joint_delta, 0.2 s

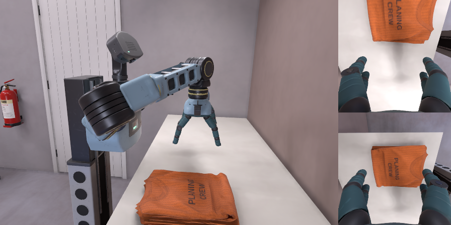R joints 134 61 -105 115 -61 102 55, 383 -237 297, 1 0 -100, -100 0 -1, 112, tips 19 -66 131, 19 66 131, -19 66 131, -19 -66 131. L joints 120 17 -90 94 -61 96 -101, 391 -4 296, 2 0 -100, -100 1 -2, 112, tips 18 66 131, 19 -66 131, -19 -66 131, -19 66 131. Torso joints 646. Base. Camera 372 -886 544, -12 96 -24, 99 12 1

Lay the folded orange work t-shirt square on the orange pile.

R521508515526533518528500i500500500m500500500r500500500 L520526509537532505517500t500500500i500500500m500500500r500500500 T499 B500500500
